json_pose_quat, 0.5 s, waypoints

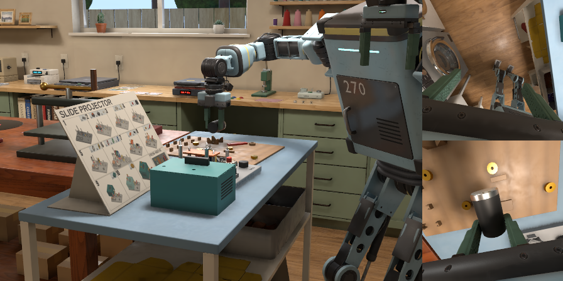R 363 -493 919, 0 0 -100, -61 79 0, 41. L 333 313 1198, 0 0 -100, 15 -99 0, 110. Base. Camera 1175 1206 1282, -42 -88 -22, -90 43 0
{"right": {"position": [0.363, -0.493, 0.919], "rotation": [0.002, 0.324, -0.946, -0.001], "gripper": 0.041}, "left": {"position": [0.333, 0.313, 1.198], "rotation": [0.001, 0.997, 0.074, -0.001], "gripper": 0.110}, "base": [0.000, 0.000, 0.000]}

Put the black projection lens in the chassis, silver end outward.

{"right": {"position": [0.439, -0.322, 0.925], "rotation": [0.002, 0.329, -0.944, -0.003], "gripper": 0.031}}
